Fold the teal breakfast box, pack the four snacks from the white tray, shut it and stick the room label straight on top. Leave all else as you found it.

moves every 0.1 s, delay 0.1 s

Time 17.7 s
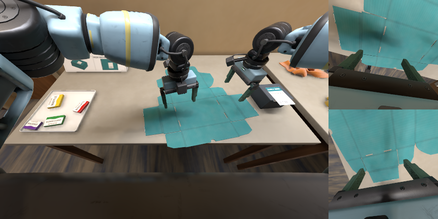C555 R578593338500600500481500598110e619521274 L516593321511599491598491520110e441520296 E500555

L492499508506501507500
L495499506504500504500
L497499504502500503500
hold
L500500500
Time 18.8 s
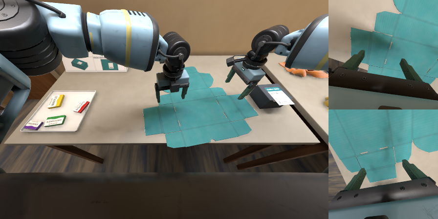C555 R583597345500600501481499598096e618525277 L506597330500600500598500519093e439521297 E500555

R524523534503500500460 L465524522500500500460
R522527530503500500460 L468527520500501500460
R516535521503500500460 L478535514500501500460
R509540512503500500461e490521509 L488541507500500500464
R504533505 L496534502
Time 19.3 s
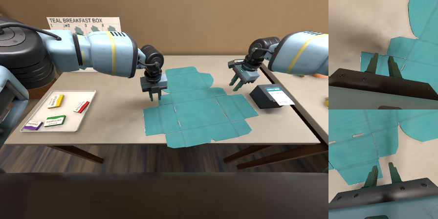C555 R594612361499600505481495598024e610536284 L489612341501600500598500518021e430531298 E500555

R501520501 L499520501
R499510499 L500509500
hold
hold
R489502496499501500500 L489505499500501500500
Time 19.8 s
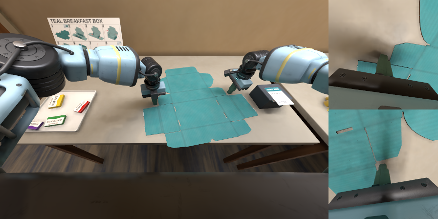C555 R595621363499600507481493598000e608542287 L487621342500600500598499518000e430536299 E500555

R477502492499502500500 L477503500500503500500
R465502489498502500500 L464502501499503501500
R459502487498503500500 L459502501499503500500
R456502486498504500500 L457502501499503500500
R456502485498504500500 L455502501500503501500e470495492
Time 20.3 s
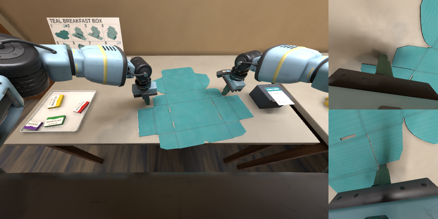C555 R581621357500600505485495599000e607538287 L474621342502600500599498513000e416535296 E500555

R454502484498504501500 L453502501500504501500
R453502485498504501500e485493508 L451502501500504501500
R453502484498504500500 L452502501500504501500
R454502485498504500500 L454502501499504501500
R458502486498504501500 L457502501499504501500
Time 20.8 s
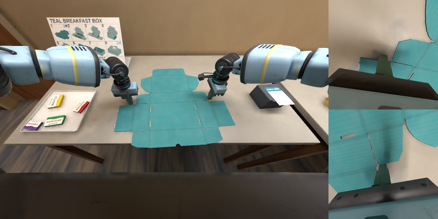C555 R558621349501600502493498600000e599534291 L449621342501600501600499505000e400533290 E500555

R462502487499503501500 L462502501500503500500
R472502488499503500500 L471502501500503500500
R481501490498503500500 L481501501
R490494496 L490495502500501501500
R494487497500500501540 L500487502500500500540e500491499
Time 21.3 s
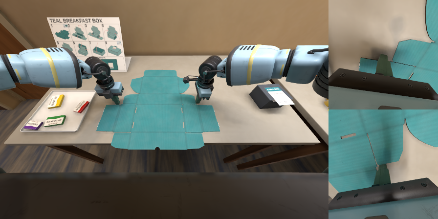C555 R544621343501600500499500600000e593534293 L435621343501600500600499500000e393534286 E500555

R488483484504500501540 L519483494500500500540e506486502
R479486466507500500540 L534487484500500500540e510486505
R474489456507500500540e501476495 L541491479500501500540
R472489455507500500540e497476496 L542493480500500500540
R471490455508500500533e492479498 L542498480500500500540
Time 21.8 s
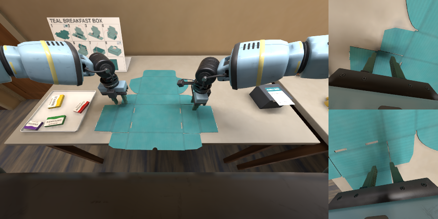C555 R535615330500600508499492600043e595525291 L446615337500600500600500499046e396528287 E500555

R471491455507500500500e485483501 L542504479500500500529
R471494455507501500500e479487504 L542507480
R470496456507501500500e472489506 L539510482
R469499456507500500500e465494508 L523515488
R470501457508500500500e459497508 L507517495
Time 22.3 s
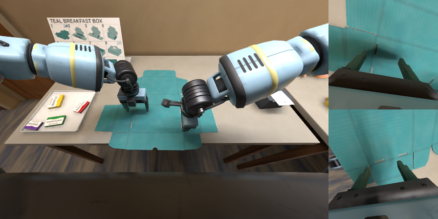C555 R519611305500598522499478598076e585516292 L468617327500600500600500500089e408527293 E500555

R475511460508500500500 L500511500
R482522466507500500500
R491528484
R498528500
R500517505
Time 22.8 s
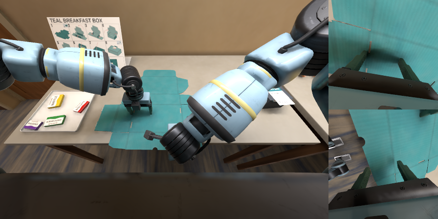C555 R508619287500594534499466594076e565524298 L471620326500600501600500500089e410529294 E500555

hold
R500500501
hold
hold
hold
R498500505500501500500e496497499
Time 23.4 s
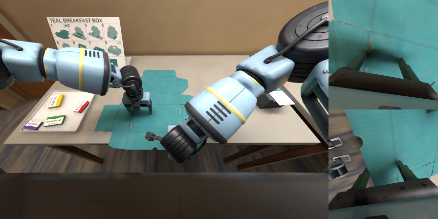C555 R508622288500594534499466594076e565525298 L471620326500600501600500500089e410529294 E500555

R497499509501502500500
R498493509
R499486508502501500500
R499479508504501500500
R499474510505501501500
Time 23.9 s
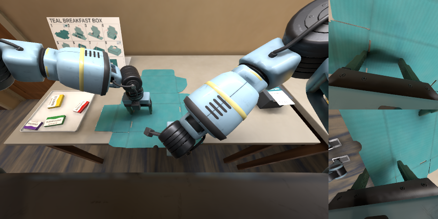C555 R508617291501593536500464593077e565520297 L471620326500600501600500500089e410529294 E500555

R499471515505500501500
R499470520505500500500e508476492 L499506498
R499473525e509478492
R499478528501501502500
R500486530497498507500
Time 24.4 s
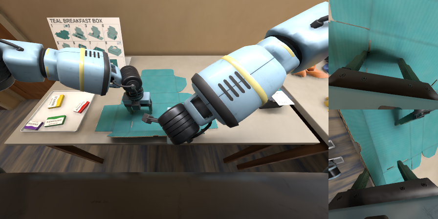C555 R508605300500591542500458591077e569512294 L471620326500600501600500500089e410529294 E500555

R500494531493495512500
R500502532491495515500
R500507532492495515500e535521497
R500513529494497511500e522518499
R501517526496499506500
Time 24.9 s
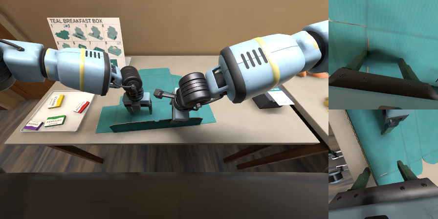C555 R507604315477593528500471596077e587517292 L471620326500600501600500500089e410529294 E500555

R501513517498500502500
hold
hold
hold
hold
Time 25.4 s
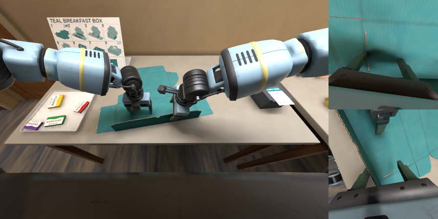C555 R508608320474593525500475597076e589521293 L471620326500600501600500500089e410529294 E500555

R499499500
R499492491
R498486482500500501460
R498491477496500503460
R499502476491500505460
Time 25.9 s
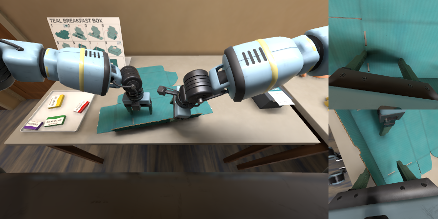C555 R507605314473594523501476597059e592519291 L471620326500600501600500500089e410529294 E500555

R499508476488500506464e511509498
R499509476488499505500e509509499
R499510475488499505500e509512499
R499509477489499505500
R500506486493500503500
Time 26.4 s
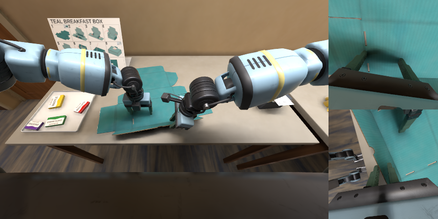C555 R507609301464593504501496600023e596524291 L471621326500600501600500500089e411529294 E500555

hold
hold
R500500500500500500476
hold
hold
